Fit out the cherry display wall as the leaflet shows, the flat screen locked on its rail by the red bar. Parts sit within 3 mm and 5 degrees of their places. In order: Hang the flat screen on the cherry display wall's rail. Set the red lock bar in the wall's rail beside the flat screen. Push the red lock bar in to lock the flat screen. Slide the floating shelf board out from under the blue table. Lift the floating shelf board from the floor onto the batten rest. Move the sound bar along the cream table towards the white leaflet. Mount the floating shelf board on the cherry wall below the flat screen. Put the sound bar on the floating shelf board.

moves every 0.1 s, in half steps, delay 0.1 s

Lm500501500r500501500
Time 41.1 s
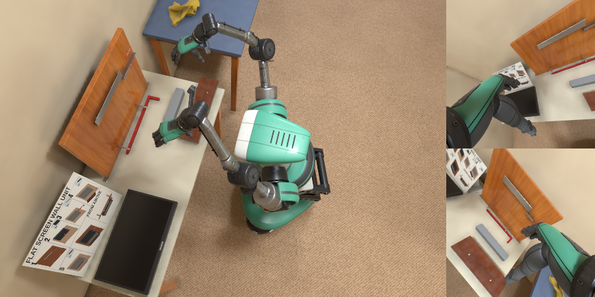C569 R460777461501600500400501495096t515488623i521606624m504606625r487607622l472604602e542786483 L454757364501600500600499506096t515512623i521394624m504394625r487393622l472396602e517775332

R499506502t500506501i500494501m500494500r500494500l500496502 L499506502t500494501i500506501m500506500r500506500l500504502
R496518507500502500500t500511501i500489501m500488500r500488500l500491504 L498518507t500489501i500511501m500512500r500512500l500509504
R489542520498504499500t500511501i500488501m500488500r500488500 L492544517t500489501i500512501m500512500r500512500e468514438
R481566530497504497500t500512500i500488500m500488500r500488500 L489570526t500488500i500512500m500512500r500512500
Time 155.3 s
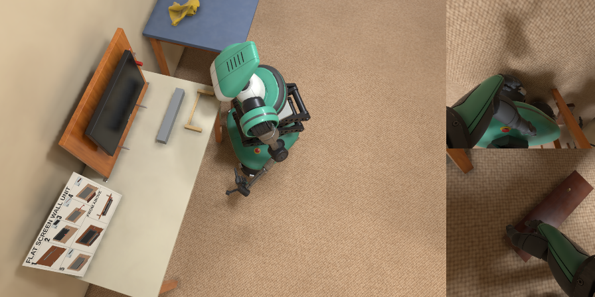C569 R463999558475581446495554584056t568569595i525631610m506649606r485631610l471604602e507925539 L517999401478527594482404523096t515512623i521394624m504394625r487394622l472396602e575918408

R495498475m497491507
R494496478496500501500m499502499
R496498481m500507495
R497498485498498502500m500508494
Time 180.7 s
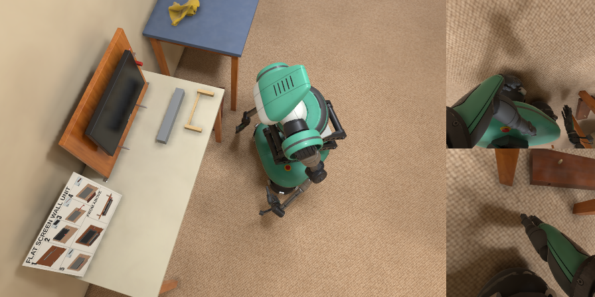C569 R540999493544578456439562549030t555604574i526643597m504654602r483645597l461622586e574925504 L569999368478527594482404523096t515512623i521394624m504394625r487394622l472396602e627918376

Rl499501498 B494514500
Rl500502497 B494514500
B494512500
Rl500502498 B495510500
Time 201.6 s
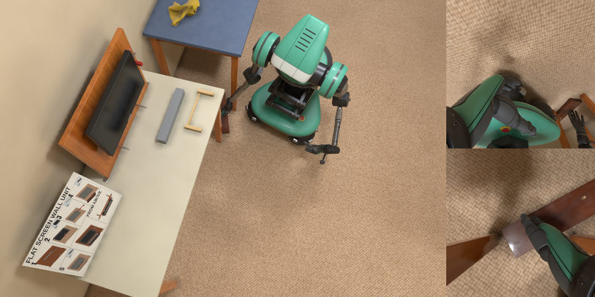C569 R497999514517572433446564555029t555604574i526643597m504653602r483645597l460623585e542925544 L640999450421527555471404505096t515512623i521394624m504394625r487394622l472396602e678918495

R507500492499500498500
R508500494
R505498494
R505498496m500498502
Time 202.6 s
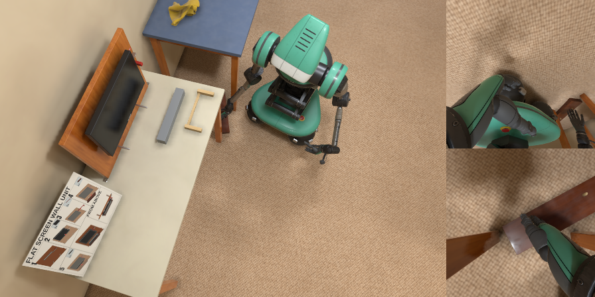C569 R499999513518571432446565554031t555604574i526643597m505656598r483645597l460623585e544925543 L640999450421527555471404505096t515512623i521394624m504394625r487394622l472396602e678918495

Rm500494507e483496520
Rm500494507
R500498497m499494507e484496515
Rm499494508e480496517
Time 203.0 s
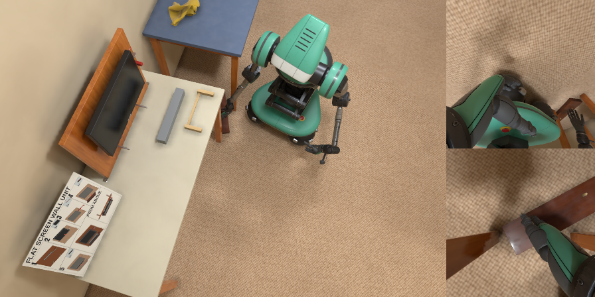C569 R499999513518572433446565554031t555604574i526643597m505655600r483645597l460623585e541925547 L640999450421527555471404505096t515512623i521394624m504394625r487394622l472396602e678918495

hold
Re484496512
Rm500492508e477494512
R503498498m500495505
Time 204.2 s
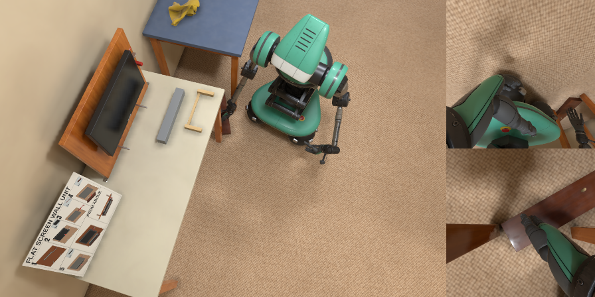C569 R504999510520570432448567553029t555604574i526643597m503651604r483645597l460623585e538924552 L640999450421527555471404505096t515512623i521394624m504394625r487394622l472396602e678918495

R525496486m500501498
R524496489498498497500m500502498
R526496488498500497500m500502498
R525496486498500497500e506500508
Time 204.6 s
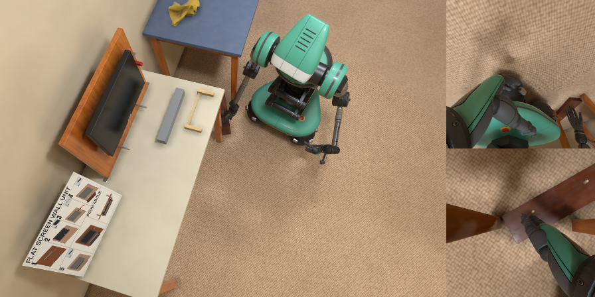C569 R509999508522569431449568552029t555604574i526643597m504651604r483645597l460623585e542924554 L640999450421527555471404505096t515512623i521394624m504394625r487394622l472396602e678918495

R525498486498500497500e505500506
R522498486498498497500e506500505
R526498485496498495500e511502502
R524496485e511500502
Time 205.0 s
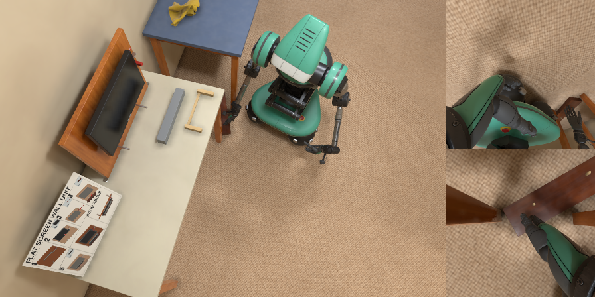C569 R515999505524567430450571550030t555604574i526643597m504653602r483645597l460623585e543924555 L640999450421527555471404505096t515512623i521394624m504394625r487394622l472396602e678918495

R524496485498500497500e508500501
R522496483498500497500e504500502
R519498486498500497500e504500499
R516498488498498497500
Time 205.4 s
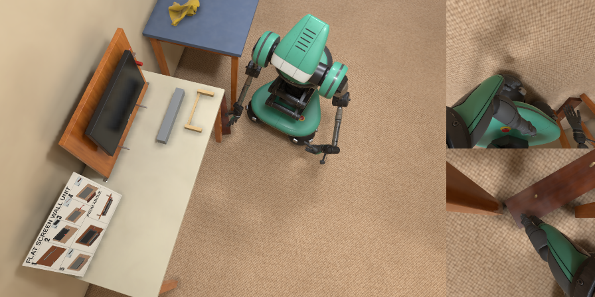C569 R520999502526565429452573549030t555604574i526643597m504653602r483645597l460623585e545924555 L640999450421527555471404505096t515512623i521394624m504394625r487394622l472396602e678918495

R511498492
R506498495
hold
hold
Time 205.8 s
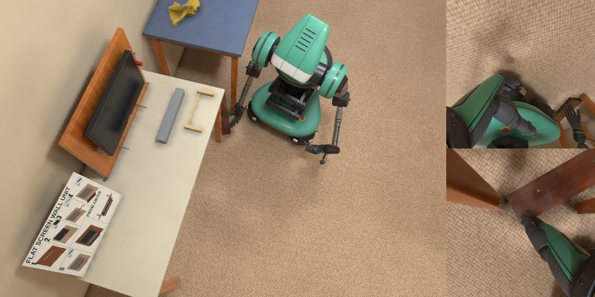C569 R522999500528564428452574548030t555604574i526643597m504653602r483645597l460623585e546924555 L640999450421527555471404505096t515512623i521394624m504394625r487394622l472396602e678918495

hold
Rt502499500i500500501
Rt520484506i499497503m500498501r500499501
Rt530454522i497492507m500492505r501497503l501500500
Rt516420536i495489508m500486505r503492505l504501500
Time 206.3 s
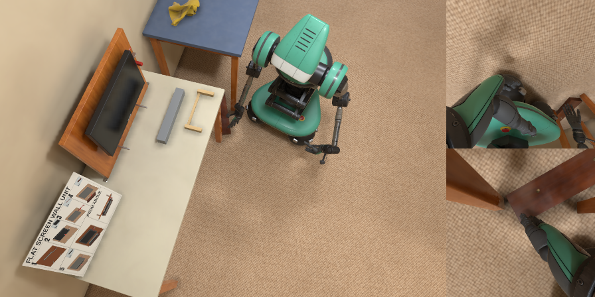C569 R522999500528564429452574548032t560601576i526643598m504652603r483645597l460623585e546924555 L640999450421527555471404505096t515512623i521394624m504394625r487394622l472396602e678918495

Rt476399535i496490506m500482504r504491505l507501500
Rt434402514m500489501r504490504l508501499
Rt442439499i499497502m499495499l505501499
Rt462467489m499497500
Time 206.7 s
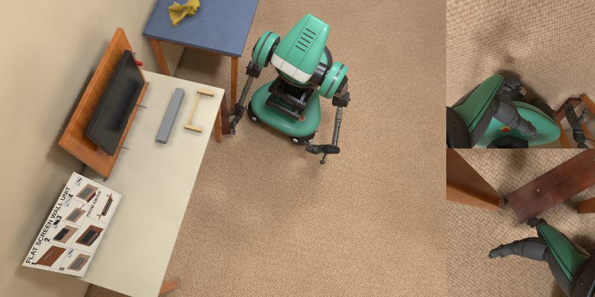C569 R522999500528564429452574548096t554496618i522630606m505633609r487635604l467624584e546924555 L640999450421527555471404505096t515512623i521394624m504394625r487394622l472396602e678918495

Rt486488492m500497500r500499500
hold
hold
B504502496
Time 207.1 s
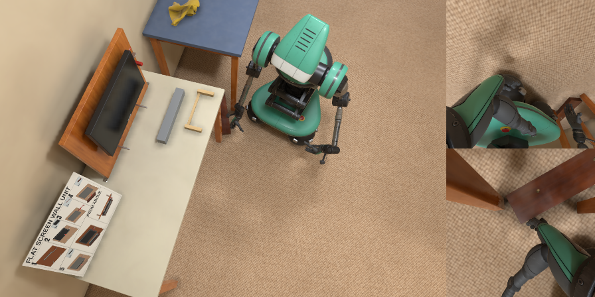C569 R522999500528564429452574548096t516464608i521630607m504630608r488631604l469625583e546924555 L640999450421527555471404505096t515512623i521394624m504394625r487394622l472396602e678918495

B511505487
B520508475
B528511465
B534514456
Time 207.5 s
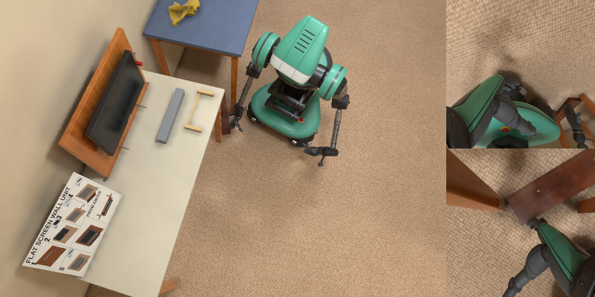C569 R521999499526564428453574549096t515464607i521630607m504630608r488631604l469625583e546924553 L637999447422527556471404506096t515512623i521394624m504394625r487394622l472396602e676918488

B539516450
B542517447
B542517447
B540516449
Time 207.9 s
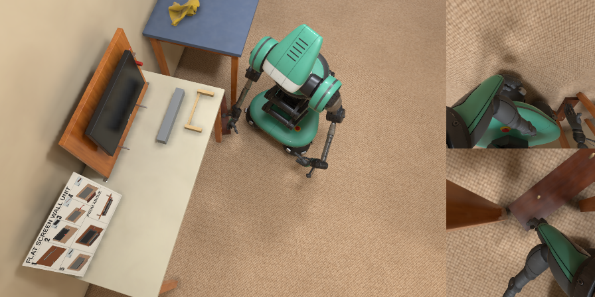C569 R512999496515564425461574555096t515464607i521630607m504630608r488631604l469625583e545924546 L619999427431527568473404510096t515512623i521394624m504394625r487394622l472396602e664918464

B536514454
B531512461
B523510471
B515506482
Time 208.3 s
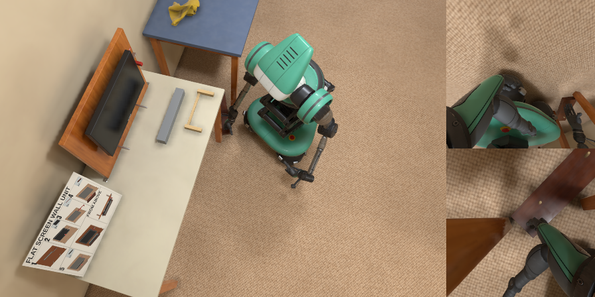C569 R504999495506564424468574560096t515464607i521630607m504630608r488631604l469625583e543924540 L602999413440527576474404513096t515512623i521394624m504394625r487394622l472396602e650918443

B506503492
hold
hold
hold
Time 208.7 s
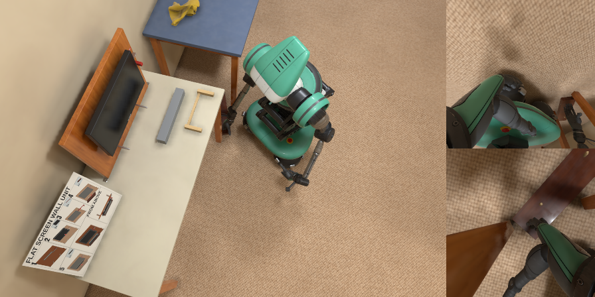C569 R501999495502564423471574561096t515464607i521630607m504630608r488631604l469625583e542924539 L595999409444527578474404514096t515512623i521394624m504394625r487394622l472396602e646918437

hold
R496498507503500499500
R493498514506502499500
R487498527508502498500
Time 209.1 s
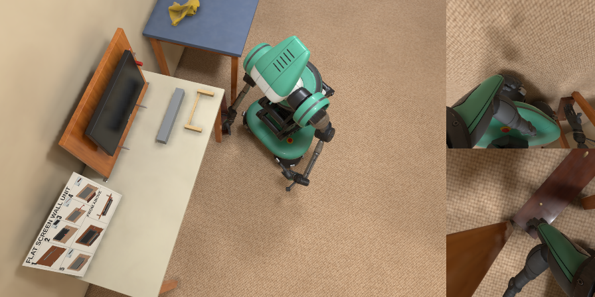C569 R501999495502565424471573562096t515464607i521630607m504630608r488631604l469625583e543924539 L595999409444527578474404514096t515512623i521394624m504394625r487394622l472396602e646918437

R481496536510502499500
R477496542513502499500
R478498543516500498500
R476500539515494503500
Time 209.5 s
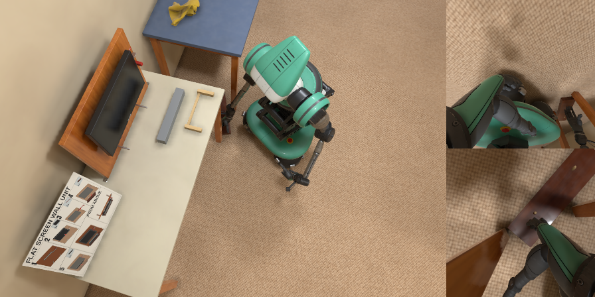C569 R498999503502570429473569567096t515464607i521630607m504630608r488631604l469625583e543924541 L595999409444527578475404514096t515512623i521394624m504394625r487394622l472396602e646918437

R477504535512486503500
R477508531511478505500
R477508528510474507500
R484508521508480506500
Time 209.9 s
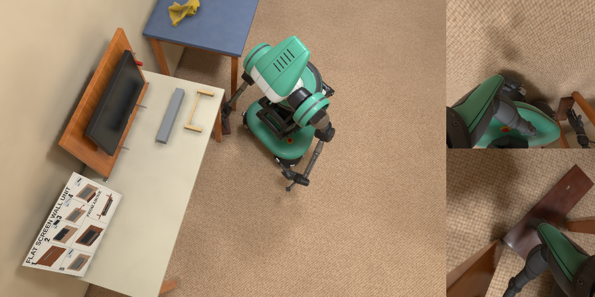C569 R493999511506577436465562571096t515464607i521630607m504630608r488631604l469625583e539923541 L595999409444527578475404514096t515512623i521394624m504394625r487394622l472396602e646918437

R487504513505486503500
R496502507
R498500503502498501500
hold
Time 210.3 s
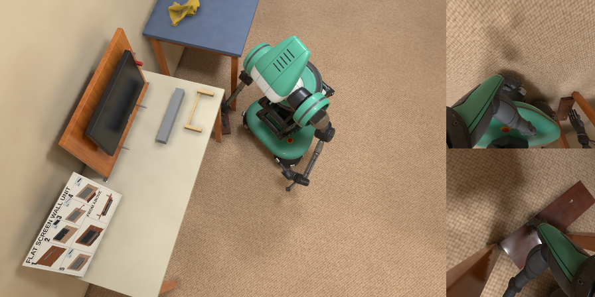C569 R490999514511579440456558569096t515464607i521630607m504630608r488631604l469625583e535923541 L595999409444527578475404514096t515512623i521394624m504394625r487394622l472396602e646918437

hold
R501504498
R501508498
R502516497498500499500
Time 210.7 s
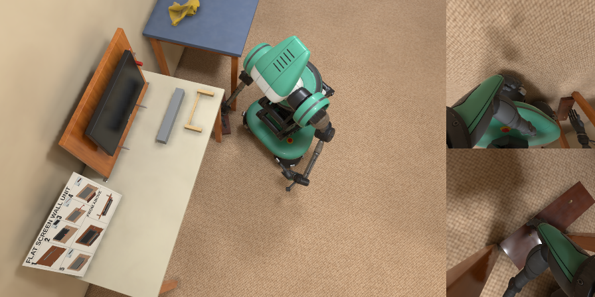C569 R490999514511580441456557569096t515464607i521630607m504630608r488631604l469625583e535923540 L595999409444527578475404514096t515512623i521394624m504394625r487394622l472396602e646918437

R503520495
R504516493
R507510493499500497500
R507504493
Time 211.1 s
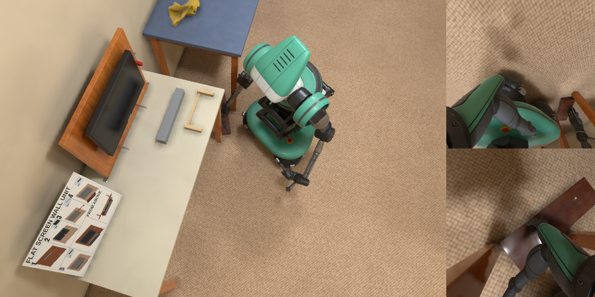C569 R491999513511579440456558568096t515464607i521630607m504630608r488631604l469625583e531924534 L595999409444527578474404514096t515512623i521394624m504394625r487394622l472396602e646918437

R507500490498500499500
R508500491
R504500493
R503500495
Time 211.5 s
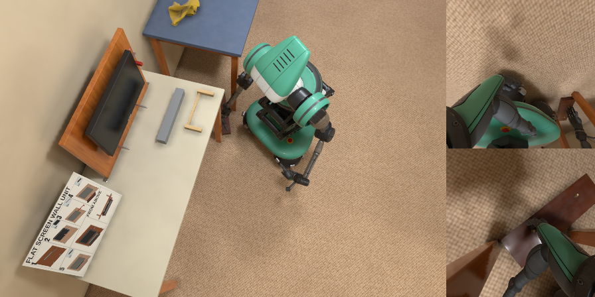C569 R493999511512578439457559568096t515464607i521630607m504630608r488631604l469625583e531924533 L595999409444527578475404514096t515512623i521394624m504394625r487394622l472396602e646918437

hold
R501498498498500499500m499500500r500499501
R501498498r500498501
hold
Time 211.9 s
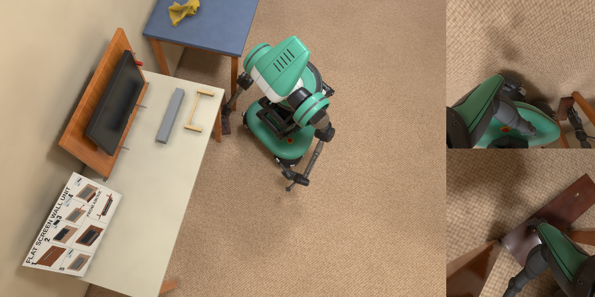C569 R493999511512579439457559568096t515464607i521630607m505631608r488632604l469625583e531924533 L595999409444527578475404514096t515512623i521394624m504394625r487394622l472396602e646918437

hold
Rr500498501
R503500499m499499501
R504500498r500498502
R508500496
R513500494m498498501
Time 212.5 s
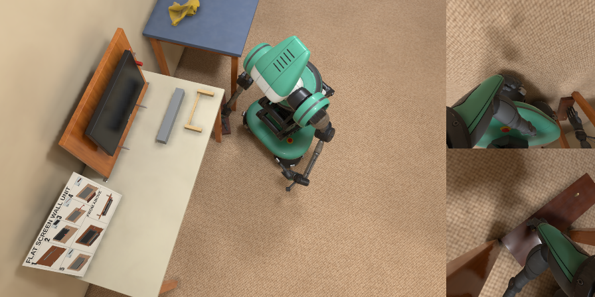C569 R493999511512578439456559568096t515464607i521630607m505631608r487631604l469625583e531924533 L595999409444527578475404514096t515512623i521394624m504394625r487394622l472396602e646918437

R519500493
R522500493r501498501
R524500492m496496502
R524500492m496495503r501499501
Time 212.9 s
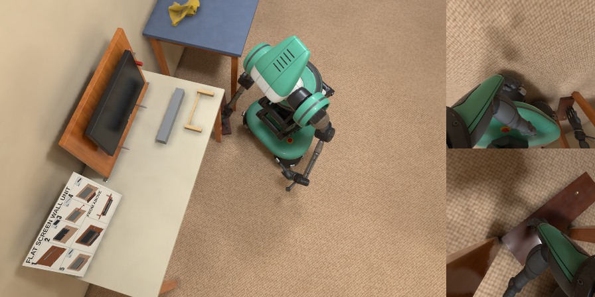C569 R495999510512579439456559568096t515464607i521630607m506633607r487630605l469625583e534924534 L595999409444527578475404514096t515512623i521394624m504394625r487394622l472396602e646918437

R524500492
R524500492m495494503
R524500492
R524500492m494493503r502500500
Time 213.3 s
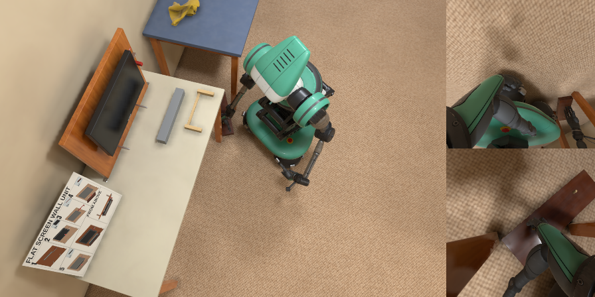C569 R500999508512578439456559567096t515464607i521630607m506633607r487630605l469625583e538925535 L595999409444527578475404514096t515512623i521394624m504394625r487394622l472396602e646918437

R523500491
R523500491m495493503
R519500493m494493503
R512500496r503500499
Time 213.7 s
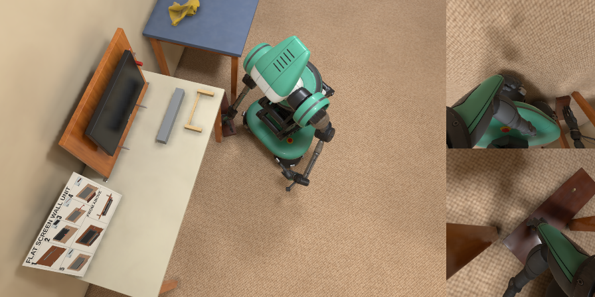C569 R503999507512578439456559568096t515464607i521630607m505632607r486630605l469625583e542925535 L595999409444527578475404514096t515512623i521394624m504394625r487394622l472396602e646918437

R508500498m494493503
hold
Rr503500500
hold
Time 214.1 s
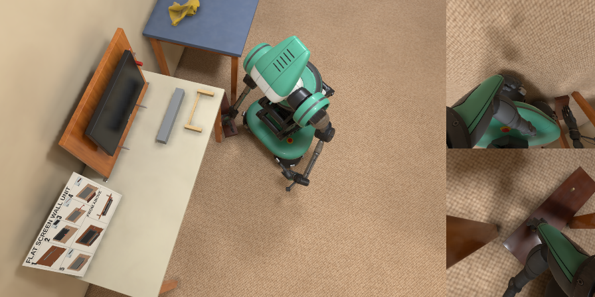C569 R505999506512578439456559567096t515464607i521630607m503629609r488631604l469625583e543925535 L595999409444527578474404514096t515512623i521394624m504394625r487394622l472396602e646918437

Rr502499501
Rm497497501
Rm498499501r501499501
Rr500499501
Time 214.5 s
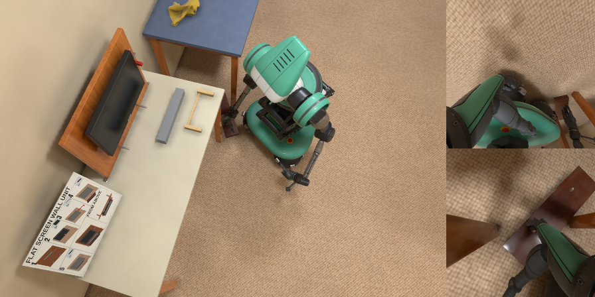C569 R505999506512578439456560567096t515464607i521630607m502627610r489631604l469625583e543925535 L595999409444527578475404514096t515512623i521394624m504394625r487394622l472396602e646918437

Rm499501500
Rm499501499 B499500501
Rm500502499 B498501502
Rm500502499 B496503503
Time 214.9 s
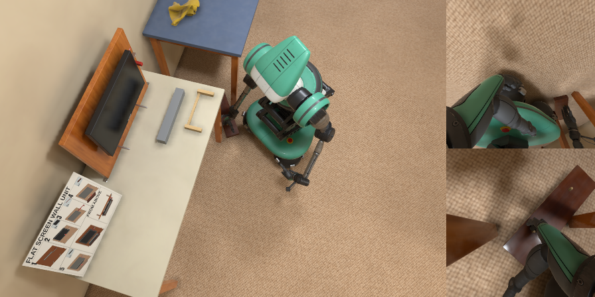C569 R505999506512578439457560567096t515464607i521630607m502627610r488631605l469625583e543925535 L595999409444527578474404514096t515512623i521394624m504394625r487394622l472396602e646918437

Rm500503499r499499500 B495504504
Rm500502499 B494504505
R501500498m499501499 B494505506
B493506506
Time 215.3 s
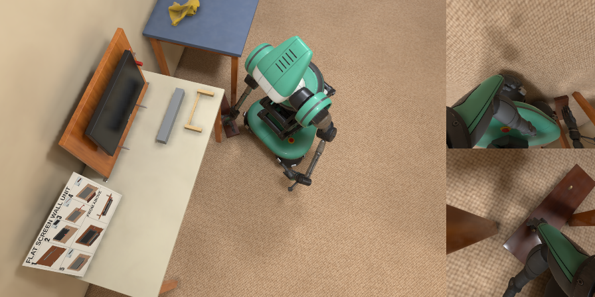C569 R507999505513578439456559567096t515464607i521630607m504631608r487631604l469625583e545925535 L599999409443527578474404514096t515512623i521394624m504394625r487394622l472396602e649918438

B492506507
Rr501499502 B492506508
Rm495495503 B492506508
Rm494493504 B491506507
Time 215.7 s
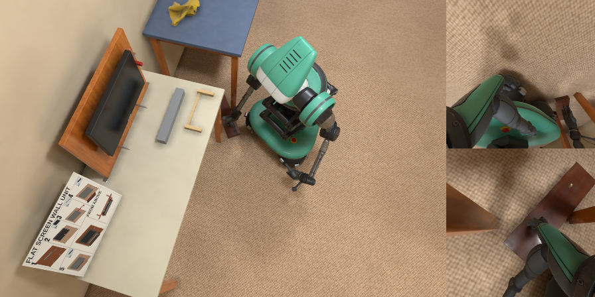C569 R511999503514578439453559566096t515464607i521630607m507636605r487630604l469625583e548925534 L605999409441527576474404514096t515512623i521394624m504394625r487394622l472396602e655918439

Rm494495503r500500499 B491506507
Rm494498501 B492506507
Rm500501500r499501499 B494505506
Rm502502499 B494504505
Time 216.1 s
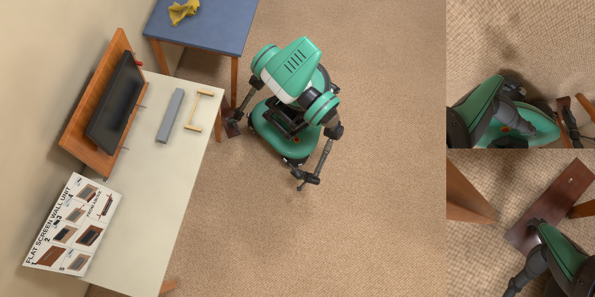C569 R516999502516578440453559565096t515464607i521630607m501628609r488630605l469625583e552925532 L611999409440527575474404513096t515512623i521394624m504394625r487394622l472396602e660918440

B495504504
Rm502501499 B496503504
B498502503
hold
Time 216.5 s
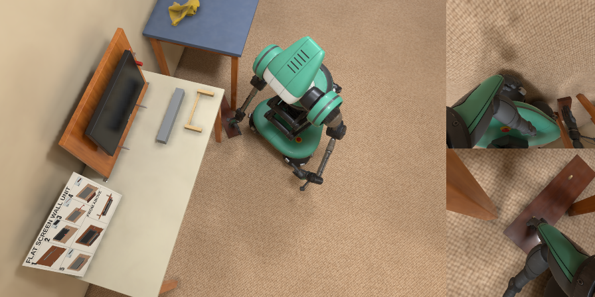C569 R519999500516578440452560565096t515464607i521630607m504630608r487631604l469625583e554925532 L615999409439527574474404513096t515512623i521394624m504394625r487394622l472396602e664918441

B499501501
B496503503
B493505506
Rr500499501 B491507508
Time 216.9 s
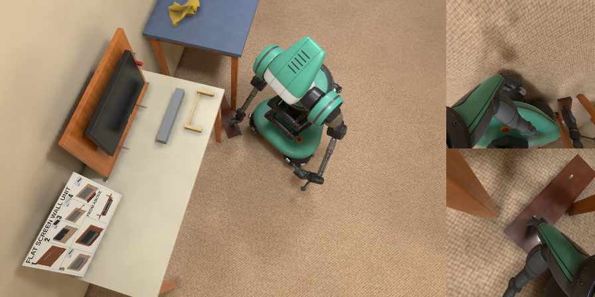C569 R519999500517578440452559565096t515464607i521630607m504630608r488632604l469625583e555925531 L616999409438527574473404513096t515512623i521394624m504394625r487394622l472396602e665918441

Rr500499501 B490508509
Rr500499501 B490508509
B491506508
B494504506
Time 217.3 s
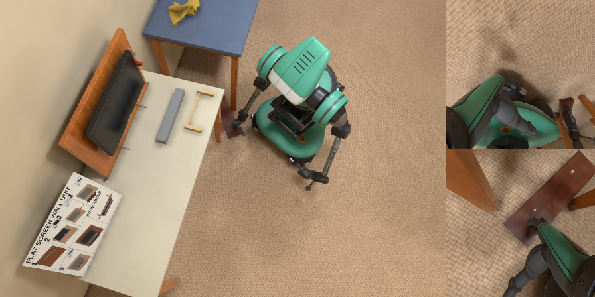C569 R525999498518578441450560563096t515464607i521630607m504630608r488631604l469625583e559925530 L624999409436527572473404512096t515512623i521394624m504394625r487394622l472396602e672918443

B497502503
hold
hold
Rr499500499
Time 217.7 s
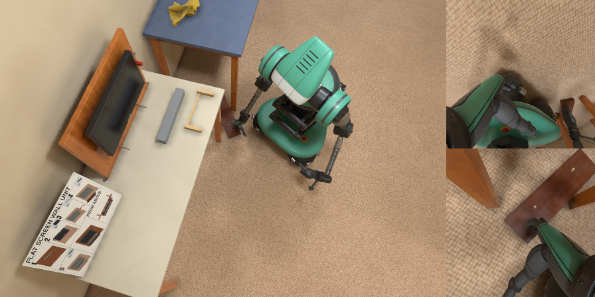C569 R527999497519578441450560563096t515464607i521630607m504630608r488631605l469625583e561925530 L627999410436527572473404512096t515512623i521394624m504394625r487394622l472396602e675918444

hold
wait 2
R500494500
R499486502
R492478506500502500500
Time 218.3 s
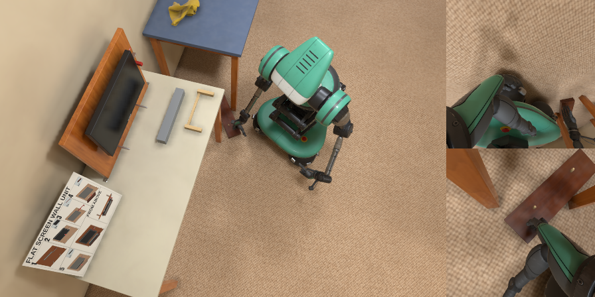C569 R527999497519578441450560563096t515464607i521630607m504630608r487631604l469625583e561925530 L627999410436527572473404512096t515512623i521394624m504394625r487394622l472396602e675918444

R481476510498506499500
R467480517498510499500
R461488522498512499500
R467492517498510499500
